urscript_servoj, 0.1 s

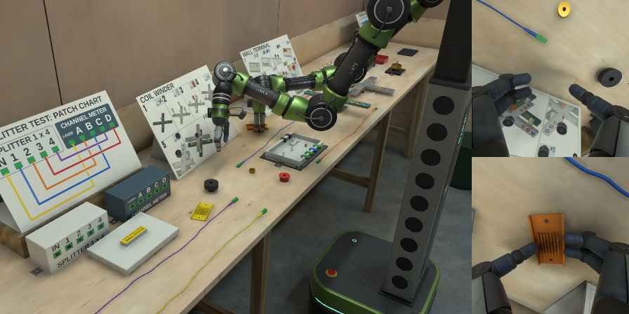R joints -45 36 51 -48 -92 -83, 563 115 4, 9 -12 -99, -62 77 -15, 35, tips 0 -26 129, 12 26 130, -12 26 130. L joints 24 18 96 -43 -110 -104, 489 479 91, -1 0 -100, -45 90 0, 54, tips 0 36 134, 12 -35 135, -12 -35 136. Torso joints 637. Base. Camera -313 1597 785, 49 -74 -47, -83 -56 2
servoj([-0.7848, 0.6199, 0.8846, -0.8428, -1.6056, -1.4538]) # right
rq_move(184) # right
set_thumb([0.000, -0.026, 0.129]) # right
set_index([0.012, 0.026, 0.130]) # right
set_middle([-0.012, 0.026, 0.130]) # right
servoj([0.4140, 0.3100, 1.6717, -0.7519, -1.9126, -1.8124]) # left
rq_move(145) # left
set_thumb([0.000, 0.036, 0.134]) # left
set_index([0.012, -0.035, 0.135]) # left
set_middle([-0.012, -0.035, 0.136]) # left
set_torso([0.637])
set_base([0.000, 0.000, 0.0000])

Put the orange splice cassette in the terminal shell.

servoj([-0.7847, 0.6136, 0.9198, -0.8430, -1.6244, -1.4750]) # right
rq_move(214) # right
set_thumb([0.000, -0.020, 0.127]) # right
set_index([0.012, 0.022, 0.129]) # right
set_middle([-0.012, 0.022, 0.130]) # right
set_base([0.000, 0.000, 0.0001])
